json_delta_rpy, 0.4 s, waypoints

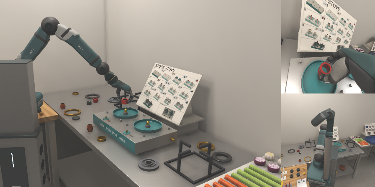R 98 -591 165, 20 -6 -98, -25 -97 1, 35, tips 15 21 124, 23 72 125, 6 71 125. Base. Camera -1528 -564 695, 95 -7 -29, -7 -100 1

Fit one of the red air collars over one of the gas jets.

{"arm": {"position": {"x": -14.5, "y": -3.3, "z": -19.7}, "rotation": {"roll": 0.0, "pitch": 0.0, "yaw": -1.3}, "grip": 0.21, "thumb": {"thumb_x": 1.3, "thumb_y": 12.8, "thumb_z": -2.2}, "index": {"index_x": -0.7, "index_y": -6.1, "index_z": -1.1}, "middle": {"middle_x": 0.0, "middle_y": -6.3, "middle_z": -1.8}}}
